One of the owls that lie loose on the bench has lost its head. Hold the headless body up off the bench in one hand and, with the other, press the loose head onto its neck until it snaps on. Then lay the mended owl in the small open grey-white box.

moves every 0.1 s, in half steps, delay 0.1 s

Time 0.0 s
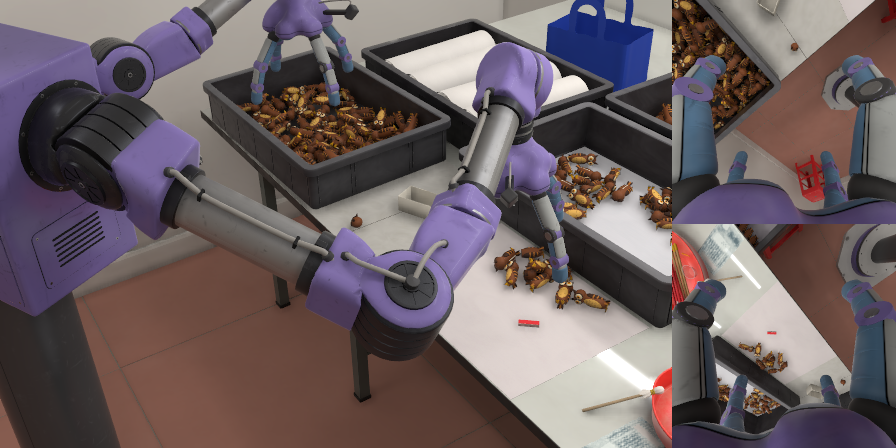C534 R550689518500600500443500582195t500390679i609500679m500609679r391500679 L467676648500600500557500418195t500610679i610500679m500390679r390500679

hold
Li503500499r497500499
Li513500495r487500495
Li523500489r477500489
Li529500483r471500483
Li522500484r478500484
Li511500491r489500491
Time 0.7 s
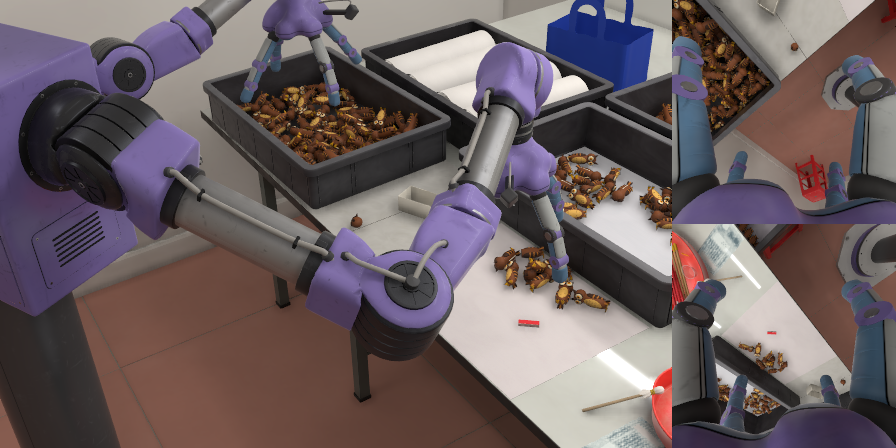C534 R550689518500600500443500582195t500390679i609500679m500609679r391500679 L467676648500600500557500418195t500610679i641500662m500390679r359500662

Li505500496r495500496
Li503500497r497500497
Rt500501500i499500500m500499500r501500500 Lt500499500i505500495m500501500r495500495
R500502500499498498500t500512500i488500500m500488500r512500500 Lt500488500i503500497m500512500r497500497
R501504502499494498500 Lt500488500m500512500
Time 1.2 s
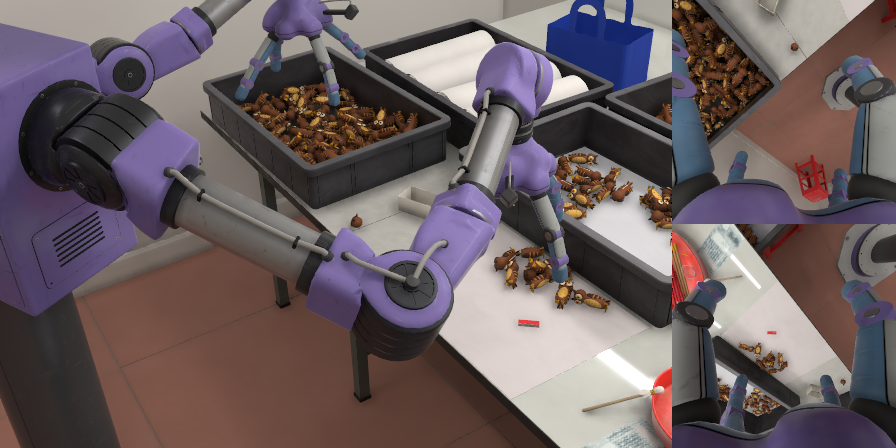C534 R550689518501600500442500582191t500395679i605500679m500605679r395500679 L467676648500600500557500418191t500605679i645500658m500394679r355500658

R501506502501490496500t500510499i490500499m500490499r510500499 Lt500490500m500511500
R503506501500486494500t500506499i490500499m500490499r510500499 Lt500494500m500511500
R503506501499482492500t500505500i489500500m500489500r511500500 Lt500495500m500511500
R504508505499480492500t500505500i488500500m500488500r512500500 Lt500495500m500511500
R506510504498480490500t500507500i487500500m500487500r513500500 Lt500493500m500511500
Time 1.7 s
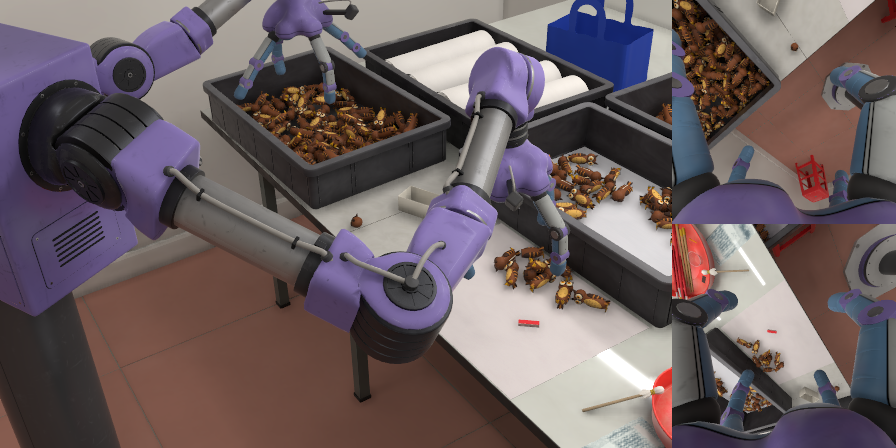C534 R551691518506600500431504573158t500408679i586500679m500586679r414500679 L467676648500600500557500418158t500592679i646500658m500414679r354500658

R504512505498480490500t500508500i488500500m500488500r512500500 Lt500492500m500511500
R504510505498478490500t500509500i488500500m500488500r512500500 Lt500492500m500511500
R506510506498478488500t500509500i488500500m500488500r512500500 Lt500492500m500511500
R506510506498478488500t500509500i488500500m500488500r512500500 Lt500492500m500512500
R505510507498478490500t500509500i488500500m500488500r512500500 Lt500492500m500512500
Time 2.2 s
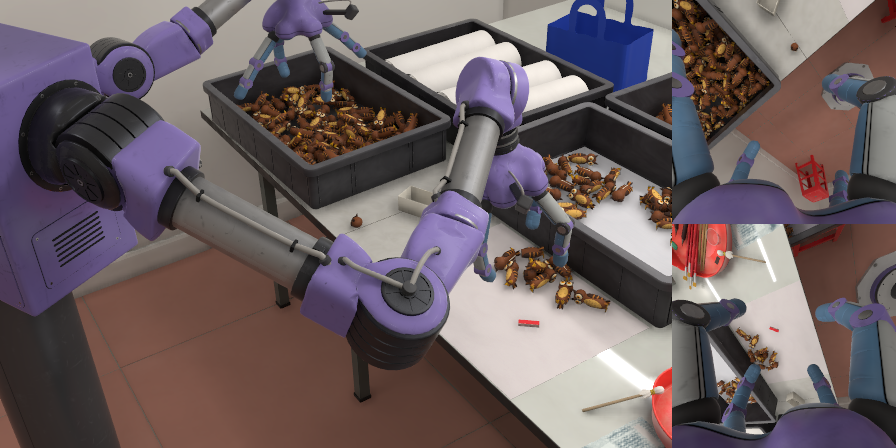C534 R552694520516599500419513557125t500422679i567500679m500567679r433500679 L467676648500600500557500418128t500579679i646500658m500431679r354500658

R507510508498478490500t500509500i488500500m500488500r512500500 Lt500492500m500512500
R508510510498478488500t500511500i488500500m500488500r512500500 Lt500492500m500512500
R508512510496478489500t500512500i488500500m500488500r512500500 Lt500489500m500512500
R508512510496478489500t500512500i488500500m500488500r512500500 Lt500488500m500513500
R509510512498478488500t500512500i488500500m500488500r512500500 Lt500488500m500513500
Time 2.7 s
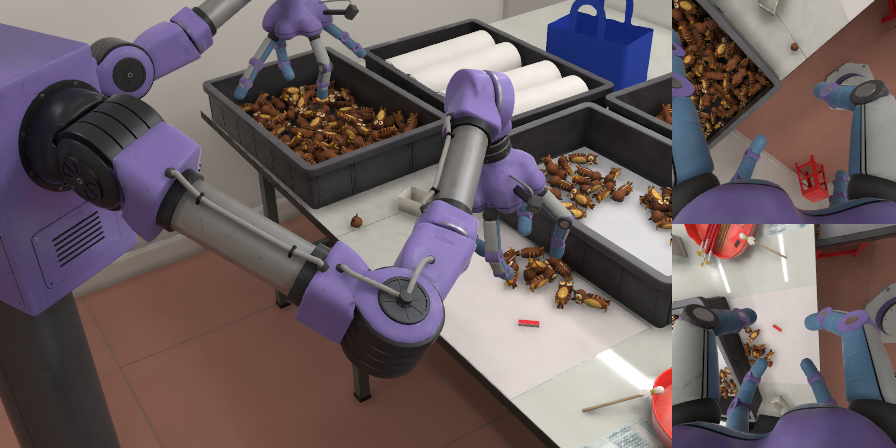C534 R555697522526597502411523538089t500440679i549500679m500549679r451500679 L467676648500600500557500418094t500563679i646500658m500449679r354500658

R510510511498480488500t500512500i488500500m500488500r512500500 Lt500487500m500513500
R511512513497480486500t500512500i488500500m500488500r512500500 Lt500487500m500513500
R512514515497480486500t500512500i489500500m500489500r511500500 Lt500487499m500513499
R514516516495480487500t500512500i494500500m500494500r506500500 Lt500487499m500512499
R515516518495480485500t500512500i496500500m500496500r504500500 Lt500487500m500506500
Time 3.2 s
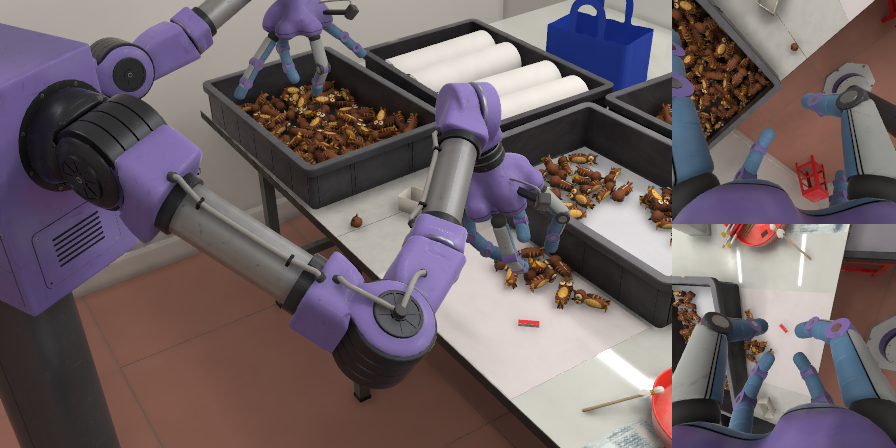C534 R558700526536593505408535519053t500460679i532500679m500532679r468500679 L467676648500600500557500418053t500542679i646500658m500469679r354500658

R516518520495480485500t500501500i497500499m500497499r503500499 Lt500488500m500504500
R516518522495482485500t500507497i485500494m500485494r515500494 Lt500492500m500501500
R517520528492482484500t500505500i499500500m500499500r501500500 Lt500494497i497500502m500513495r503500502
R515522535490482484500t500508497i492500496m500492496r508500496 Lt500496500i501500500m500501500r499500500
R510524541489484487500t500514494i484500491m500484491r516500491 Lt500493497i498500502m500510495r502500502
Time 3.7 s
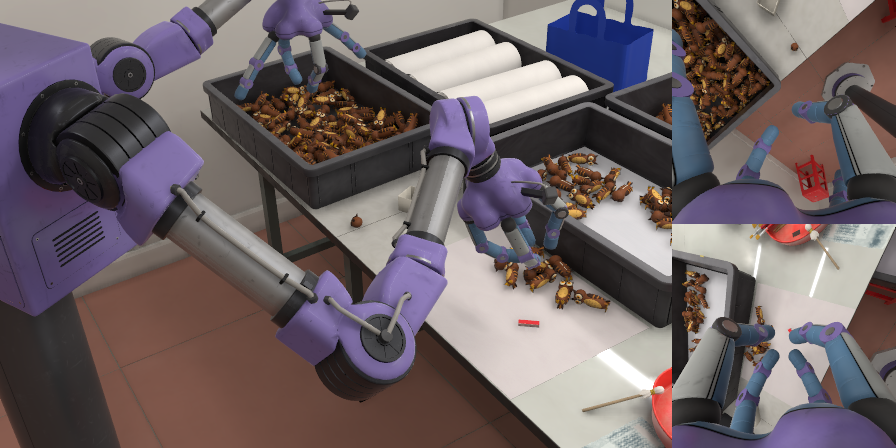C534 R563705533547588506412547500035t500470677i525500677m500525677r475500677 L467676648500600500557500418030t500528677i644500659m500478677r356500659

R507522549487486488500t500499501i505500502m500506502r495500502 Lt500499501i502500499m500495502r498500499
R501520557485486488500t500495504
R497516563484484491500 Lt500502502
R499512568483484493500i506500502m500505502r494500502
R500506572483484493500
